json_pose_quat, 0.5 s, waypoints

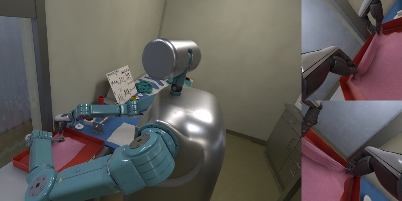R 643 -122 63, 23 1 -97, 97 3 23, 0, tips 14 39 125, 22 50 125, 4 49 127. L 631 53 58, 20 -9 -98, -90 38 -22, 0, tips 14 -39 125, 21 -48 125, 4 -48 125. Base. Camera 1 558 724, 19 -89 -41, -94 -29 17
{"right": {"position": [0.643, -0.122, 0.063], "rotation": [0.078, 0.693, 0.712, 0.082], "gripper": 0.000, "thumb": [0.014, 0.039, 0.125], "index": [0.022, 0.050, 0.125], "middle": [0.004, 0.049, 0.127]}, "left": {"position": [0.631, 0.053, 0.058], "rotation": [0.062, -0.548, 0.829, -0.092], "gripper": 0.000, "thumb": [0.014, -0.039, 0.125], "index": [0.021, -0.048, 0.125], "middle": [0.004, -0.048, 0.125]}, "base": [0.000, 0.000, 0.000]}

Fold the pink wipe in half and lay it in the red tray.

{"right": {"position": [0.634, -0.121, 0.062], "rotation": [0.048, 0.692, 0.718, 0.052], "thumb": [0.020, 0.075, 0.108], "index": [0.019, 0.030, 0.115], "middle": [0.005, 0.036, 0.119]}, "left": {"position": [0.625, 0.052, 0.059], "rotation": [0.036, -0.550, 0.833, -0.056], "thumb": [0.019, -0.074, 0.108], "index": [0.018, -0.026, 0.114], "middle": [0.005, -0.038, 0.119]}}
